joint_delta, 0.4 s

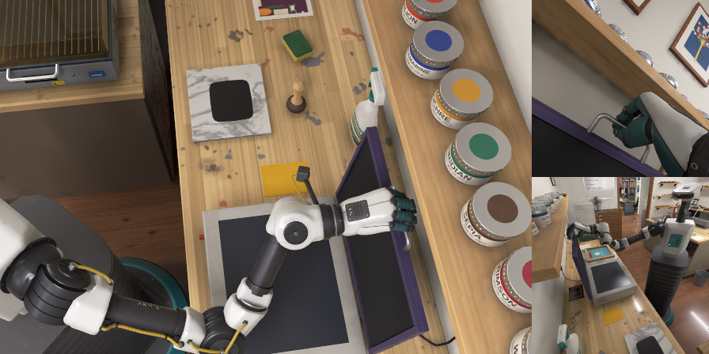R joints 33 55 99 -10 -60 48, 519 -615 501, 59 -61 -53, 38 -38 85, 0, tips 14 40 123, 21 47 124, 5 45 122, -12 47 122, -27 51 108. Torso joints 424. Camera 53 -596 1439, 34 22 -91, 60 -80 3

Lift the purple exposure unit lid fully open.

R508500516507481489502t501496501i501510502m499513503r500510500l499509501
